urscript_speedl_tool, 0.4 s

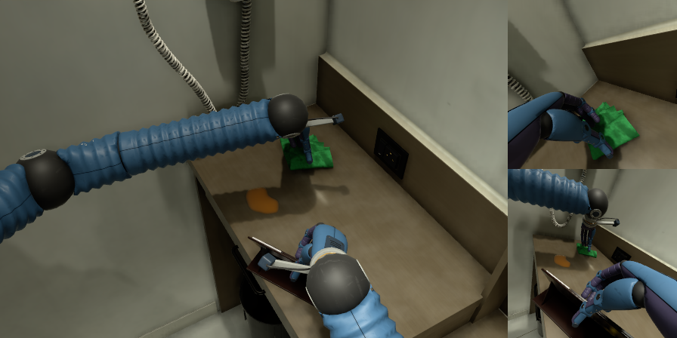R 52 761 512, -30 91 29, 41 -15 90, 26, tips 15 13 145, 22 53 141, 6 53 142, -11 50 138. L 89 790 853, 25 97 7, 14 3 -99, 44, tips 15 -12 144, 23 -71 142, 6 -71 142, -10 -71 137. Camera 846, -3 71 71, 100 5 0

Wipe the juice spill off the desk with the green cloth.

speedl(in_tool([0.000, 0.000, 0.000, 0.00, 0.00, 0.00]), a=5) # right
rq_move(207) # right
set_thumb([0.000, 0.000, 0.000]) # right
set_index([0.000, 0.000, 0.000]) # right
set_middle([0.000, 0.000, 0.000]) # right
set_ring([0.000, 0.000, 0.000]) # right
speedl(in_tool([-0.017, 0.000, 0.064, 0.00, 0.00, 0.00]), a=5) # left
rq_move(159) # left
set_thumb([0.000, 0.000, 0.000]) # left
set_index([0.000, 0.000, 0.000]) # left
set_middle([0.000, 0.000, 0.000]) # left
set_ring([0.000, 0.000, 0.000]) # left
